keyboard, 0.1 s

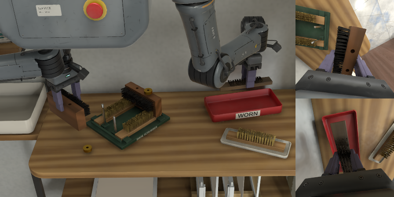R 310 866 1344, 0 100 -1, 17 -1 -99, 33. L -289 796 1158, 0 100 0, -73 0 -69, 55. Base. Camera 985, -3 57 82, 100 5 0

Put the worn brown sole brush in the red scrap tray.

R> f2 x9 L> x10
